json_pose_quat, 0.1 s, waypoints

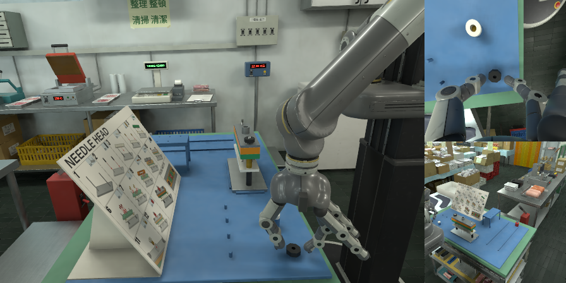R 376 435 46, 0 0 -100, -98 19 0, 38, tips 0 -32 176, 30 125 157, 0 30 179, -30 125 157. Base. Camera 541 902 458, 1 -94 -35, -100 0 -3
{"arm": {"position": [0.376, 0.435, 0.046], "rotation": [0.003, 0.635, -0.773, 0.001], "gripper": 0.038, "thumb": [0.000, -0.032, 0.176], "index": [0.030, 0.125, 0.157], "middle": [0.000, 0.030, 0.179], "ring": [-0.030, 0.125, 0.157]}, "base": [0.000, 0.000, 0.000]}

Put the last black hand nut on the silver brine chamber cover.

{"arm": {"position": [0.376, 0.435, 0.032], "rotation": [0.001, 0.631, -0.776, 0.004], "index": [0.030, 0.124, 0.158]}, "base": [0.000, 0.000, -0.001]}
